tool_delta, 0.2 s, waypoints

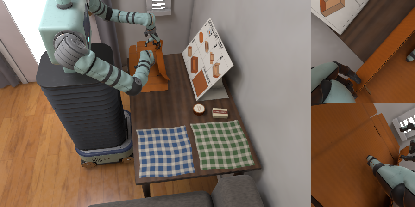R -27 1061 1068, 24 96 -13, 1 13 99, 25, tips 46 87 62, 22 120 82, 4 129 86. L -34 1012 1253, -41 91 -4, -91 -41 -8, 47, tips 13 0 101, 12 -83 101, 5 -36 62. Base. Camera 1063, -1 79 61, 100 1 0

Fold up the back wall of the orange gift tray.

R500498506505500499485t500500500i501499499m501489510 L499503518492500500483t500500500i504523502m500500500 B500500500
